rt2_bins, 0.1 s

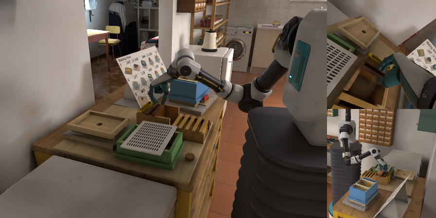R 472 -373 143, 0 0 -100, 98 -20 0, 18, tips 15 31 125, 23 63 125, 6 63 125, -10 40 66, -21 39 60. Base. Camera 311 626 572, 13 -90 -42, -99 -14 1

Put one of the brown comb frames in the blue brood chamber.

0 128 128 122 128 128 127 207 128 128 128 128 128 128 128 128 128 128 128 128 128 128 128 128 128 128
